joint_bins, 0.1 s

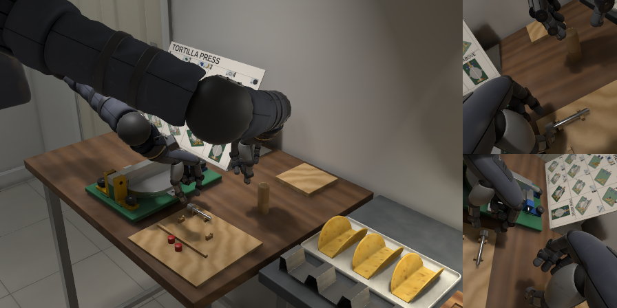R joints 56 58 -80 88 104 -44 -55, 509 -251 130, 0 0 -100, 34 94 0, 31, tips 15 23 124, 21 70 126, 4 70 126, -13 70 122, -28 72 109. L joints 51 -1 -102 83 12 -74 111, 434 -148 58, 1 -21 -98, -100 -7 0, 15, tips 15 -26 125, 15 -68 125, 6 -44 74, -10 -40 66, -21 -39 59. Torso joints 920. Base. Camera -185 -988 699, 59 66 -46, 75 -66 0

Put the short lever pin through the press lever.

128 128 128 128 128 128 128 84 128 128 128 128 128 128 128 128 128 128 128 128 128 128 128 125 127 127 123 126 132 129 39 128 128 128 128 128 128 128 128 128 128 128 128 128 128 128 128 128 128 128
